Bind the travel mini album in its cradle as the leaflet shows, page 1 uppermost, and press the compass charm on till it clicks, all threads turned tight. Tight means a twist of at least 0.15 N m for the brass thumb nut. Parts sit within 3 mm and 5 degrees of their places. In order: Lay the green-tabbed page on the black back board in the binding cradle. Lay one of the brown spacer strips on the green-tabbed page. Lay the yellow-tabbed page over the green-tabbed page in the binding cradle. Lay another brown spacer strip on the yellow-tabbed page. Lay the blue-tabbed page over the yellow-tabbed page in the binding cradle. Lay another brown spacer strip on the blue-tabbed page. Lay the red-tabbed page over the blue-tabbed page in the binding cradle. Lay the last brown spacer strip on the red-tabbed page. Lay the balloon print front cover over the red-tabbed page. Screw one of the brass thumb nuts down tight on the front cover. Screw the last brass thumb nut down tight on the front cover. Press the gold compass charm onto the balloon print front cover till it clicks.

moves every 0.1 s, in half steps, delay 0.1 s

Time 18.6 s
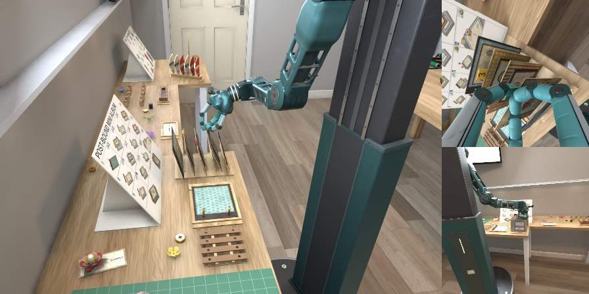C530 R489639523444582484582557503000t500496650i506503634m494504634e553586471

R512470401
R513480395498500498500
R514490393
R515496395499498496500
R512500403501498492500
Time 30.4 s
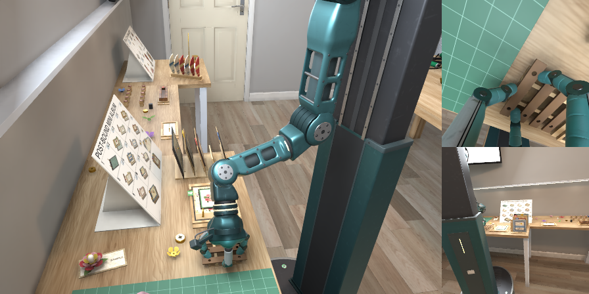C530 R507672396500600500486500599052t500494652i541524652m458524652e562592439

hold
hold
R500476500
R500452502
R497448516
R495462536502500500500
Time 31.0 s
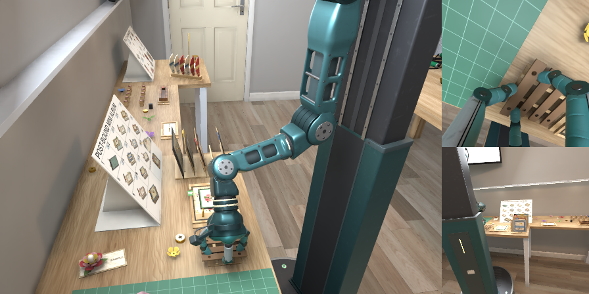C530 R507667397500600500486500599051t500494652i541524653m458524653e563592440

R493480562504498501500
R489494581506498501500
R487500593506500501500
R486502595506500499500
R486502597508500499500
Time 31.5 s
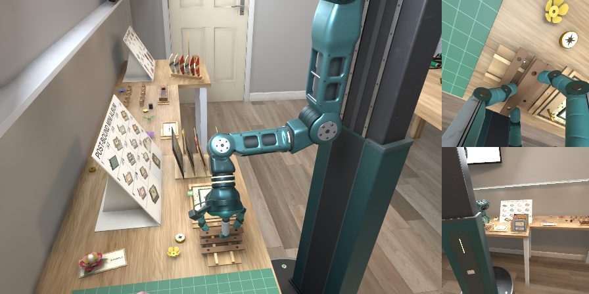C530 R505661414499600502485497599051t500494652i541524653m458524653e567592440

R486502597508500501500
R486502597508500501500
R487502589508500499500
R491502557
R496500522
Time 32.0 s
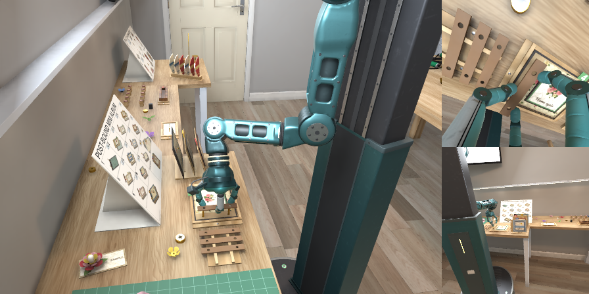C530 R501662439499600508486492599051t500494652i541524653m458524653e564592438

R499500504502500500500
hold
R500500498
R499502494
R498506489
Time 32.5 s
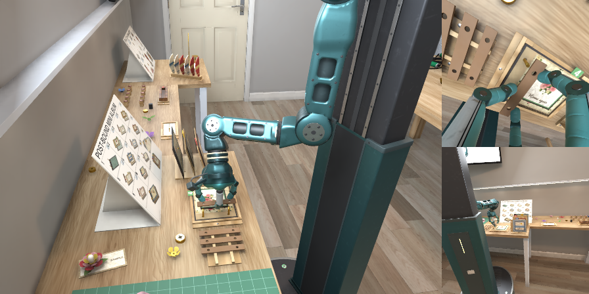C530 R501662442499600509486491599051t500494652i541524653m458524653e563592439

R498508487500502502500
R498508489
R499510492
R501512496
R500508500
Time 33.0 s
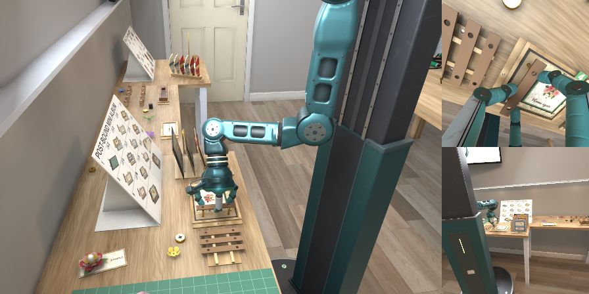C530 R501664439498600509487491599051t500494652i541524653m458524653e563592438

hold
hold
hold
R500512500
R502522500
R500526500
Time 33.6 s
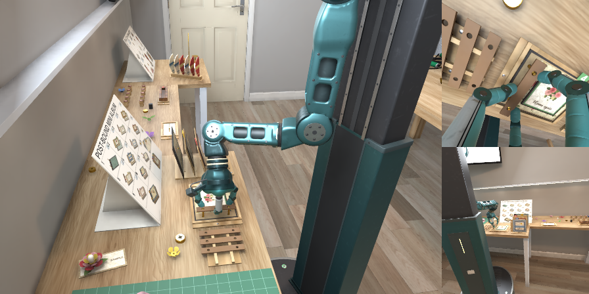C530 R501666439498600509487491599051t500494652i541524653m458524653e563592439

R498524500
R500514500
hold
hold
hold
